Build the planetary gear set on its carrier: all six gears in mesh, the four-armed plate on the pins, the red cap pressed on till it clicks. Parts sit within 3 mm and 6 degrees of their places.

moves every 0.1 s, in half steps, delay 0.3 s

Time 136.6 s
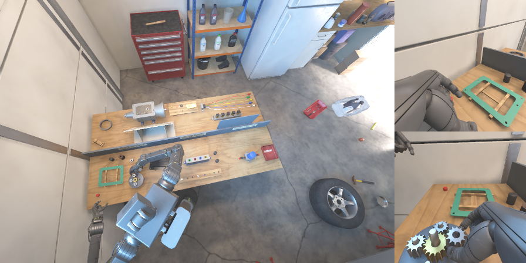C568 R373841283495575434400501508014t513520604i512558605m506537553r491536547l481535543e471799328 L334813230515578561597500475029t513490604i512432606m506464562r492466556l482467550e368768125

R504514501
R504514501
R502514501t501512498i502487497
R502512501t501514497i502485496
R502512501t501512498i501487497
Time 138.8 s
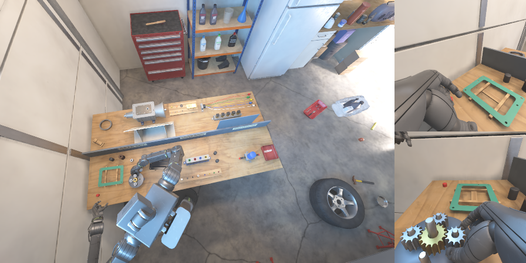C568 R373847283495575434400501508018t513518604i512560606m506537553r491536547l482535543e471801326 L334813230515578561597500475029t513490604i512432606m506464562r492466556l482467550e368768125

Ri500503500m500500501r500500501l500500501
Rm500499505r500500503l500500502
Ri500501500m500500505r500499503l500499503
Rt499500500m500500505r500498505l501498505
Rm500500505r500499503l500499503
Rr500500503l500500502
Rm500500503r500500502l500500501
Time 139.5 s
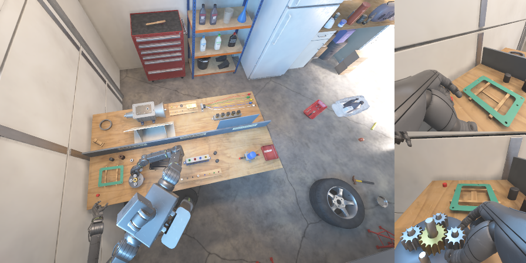C568 R373847283495575434400501508022t513515604i512564606m506537557r492535550l481534545e471801326 L334813230515578561597500475029t513490604i512432606m506464562r492466556l482467550e368768125

Rl501499502
Rr500500502
hold
R502486501r500500501
R502462501
R500446506500504500500t500495500i500505500
R497444516502510501500
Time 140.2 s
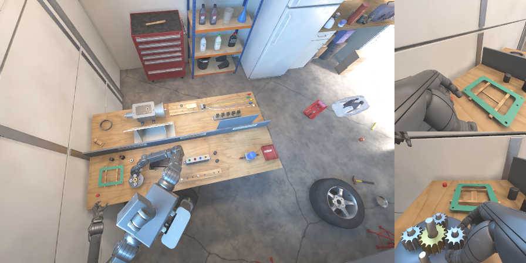C568 R373847283495575434400501508022t512515604i512564606m506537562r492534555l482532550e471801326 L334813230515578561597500475029t513490604i512432606m506464562r492466556l482467550e368768125

R494460534502520501500
R490480553502530501500
R488498567502538501500
R485506577502542501500
R484510579502544501500
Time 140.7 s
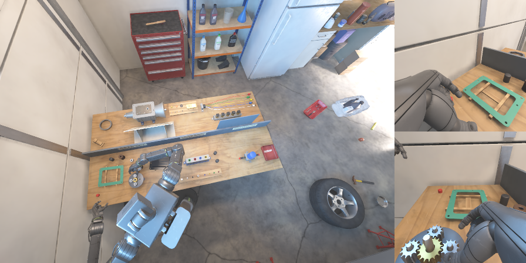C568 R372838286491576435401501515029t512511604i512569606m506537562r492534555l482532550e472798329 L334813230515578561597500475029t513490604i512432606m506464562r492466556l482467550e368768125

R484514579503546499500
R482516578504546499500
R482516578504546499500
R483518576504546499500
R483520574503544499500
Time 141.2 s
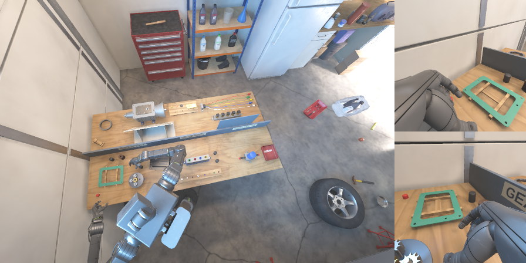C568 R368839302472576442410501544030t512510604i512569606m506537562r492534555l482532550e476800327 L334813230515578561597500475029t513490604i512432606m506464562r492466556l482467550e368768125

R486524565503542499500
R490526553503536499500
R493524536503526499500
hold
R500506506502506501500
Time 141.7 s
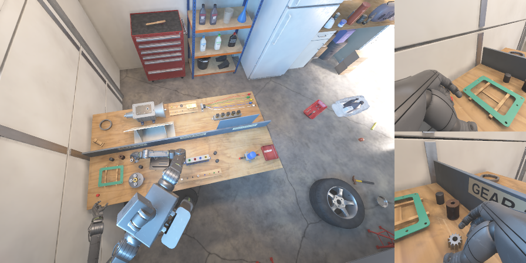C568 R364843318457578454428500569030t512510604i512569606m506537562r492534555l482532550e476805321 L334813230515578561597500475029t513490604i512432606m506464562r492466556l482467550e368768125

hold
hold
hold
R489514496500494500500
R475530492500488500500
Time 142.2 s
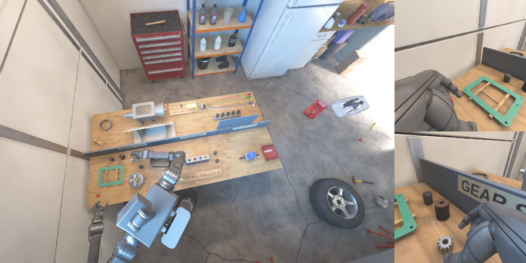C568 R363846322453578459434500575030t512510604i512569606m506537562r492534555l482532550e475809316 L334813230515578561597500475029t513490604i512432606m506464562r492466556l482467550e368768125

R466542489500484500500
R464544489500484500500
R471540491500486500500
R481534494t500504500i500497500
R492530498t500506500i500495500
R498526499500498500500
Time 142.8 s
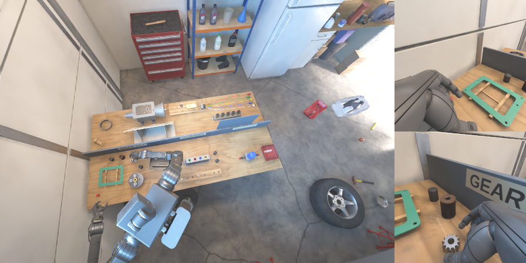C568 R358852320456578455428500570030t512510604i512569606m506537562r492534555l482532550e469808317 L334813230515578561597500475029t513490604i512432606m506464562r492466556l482467550e368768125

R500518500t500505500i500495500
Rt500504500i500494500
Rt500504500i500494500
Rt500499500i500494500
Rt500499500i500498500
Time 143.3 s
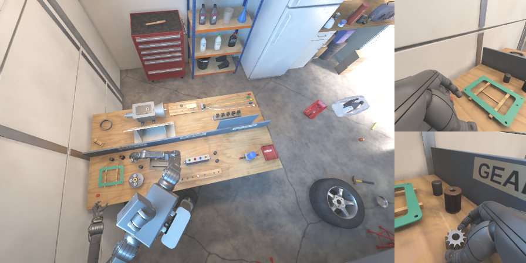C568 R355858320458578453426500567022t512516604i512564606m506537562r492534555l482532550e465808317 L334813230515578561597500475029t513490604i512432606m506464562r492466556l482467550e368768125

Rt500505499i501494498
Rt501509498i501493498m500500497r500500497l500501498
R503498499t501507499l501500498
Rt501507499i501493499
Rm500500497r500500498l500500498
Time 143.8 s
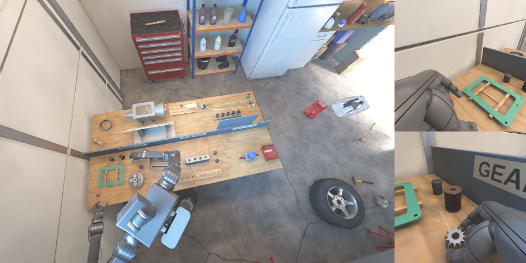C568 R355859320458578453426500567017t512517604i513558605m506537562r492534555l482532550e464808317 L334813230515578561597500475029t513490604i512432606m506464562r492466556l482467550e368768125

Rr500500498l500500498
Rt501507499i501492498m500500497r500500498
R502484501t501508499m500500497r500500498l501501498
R502458501r500500498
R511432504499506502500t501509498i501492498m500500498
R531412509500514500500m500501498r500501498l500501499
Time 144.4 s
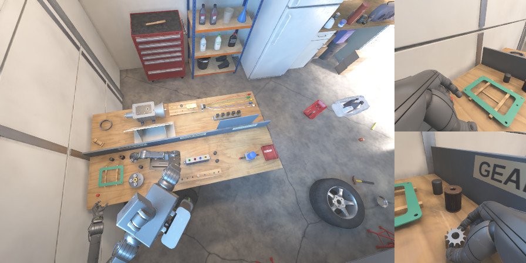C568 R355859319458578453426500567016t513518604i513557605m506537557r492534551l482533546e465808317 L334813230515578561597500475029t513490604i512432606m506464562r492466556l482467550e368768125

R555402517500526500500t501511498i501490498
R576400525500532500500t501512498i501488497l500501499
R589404531500536500500t501513497i502487496r499501499l500501499e587490497
R596410534500538500500t501515497i502485496e587484497
R592422533500536500500e580482498
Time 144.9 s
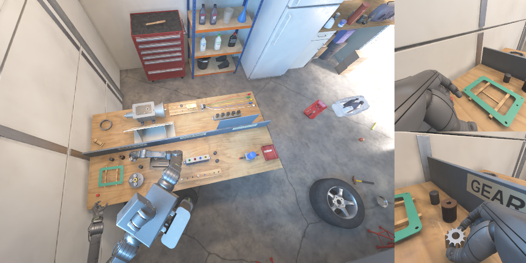C568 R359846321455578456430500572016t513518604i513557605m506538553r492535548l482534544e471808318 L334813230516578561597500475029t513490604i512432606m506464562r492466556l482467550e368768125

R582436527502530501500i502486496r500501499
R561454521500522500500
R536474511
R517488505500506500500
hold
